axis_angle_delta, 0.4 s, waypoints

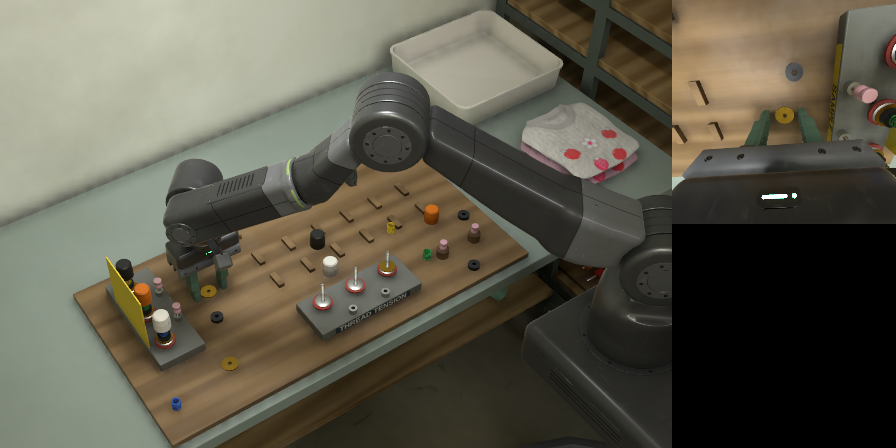R 555 478 805, 0 0 -100, 0 100 0, 40. Base. Camera -524 936 2091, 59 -39 -70, -55 -83 0

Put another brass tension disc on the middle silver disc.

position: 0.0 0.0 -0.1; gripper: 2.2
base: 0.0 0.0 0.0
